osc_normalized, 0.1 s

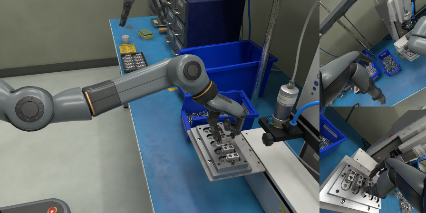R 794 -296 196, 2 -21 -98, 98 -20 7, 13, tips 16 25 123, 25 64 124, 6 45 64, -13 42 57. L 628 -6 423, 0 0 -100, -100 0 0, 96, tips 17 13 122, 29 -106 123, 6 -107 125, -18 -107 121. Camera 502 -787 692, 18 79 -59, 98 -22 0

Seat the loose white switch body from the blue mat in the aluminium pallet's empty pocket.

[-0.004, 0.006, 0.002, 0.009, 0.005, -0.007, 1.00, 0.000, 0.000, 0.000, 0.000, 0.000, 0.000, 0.000, 0.000, 0.000, 0.000, 0.000, 0.000, 0.000, 0.000, 0.000, 0.000, 0.000, 0.000, -1.00, 0.000, 0.000, 0.000, 0.000, 0.000, 0.000, 0.000, 0.000, 0.000, 0.000, 0.000, 0.000]
